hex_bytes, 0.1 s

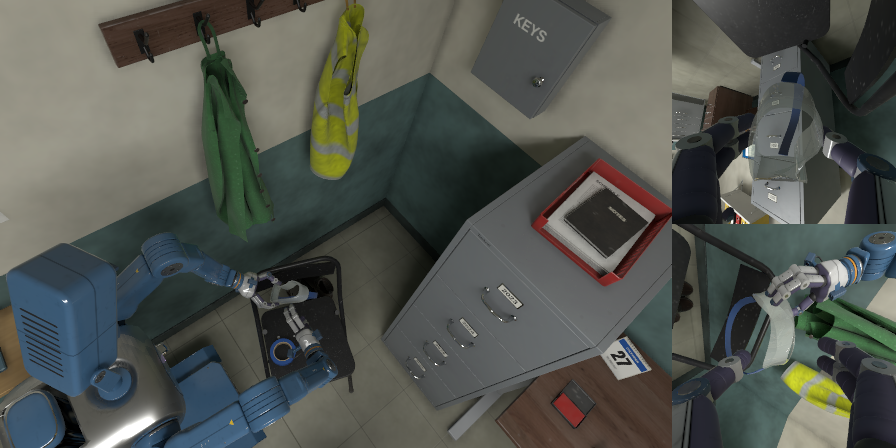R -11 1342 435, -38 33 86, -51 -85 10, 74, tips 0 -46 146, 12 45 147, -12 45 147. L -93 1412 535, 84 54 -7, 10 -3 99, 65, tips 0 43 145, 12 -38 146, -12 -40 147. Camera 2255, 8 85 52, 100 -9 0

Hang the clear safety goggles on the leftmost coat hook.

80080080080080080069380080080080080080080080080078582E7D37CC7A87E29A6800800800800800800800800800
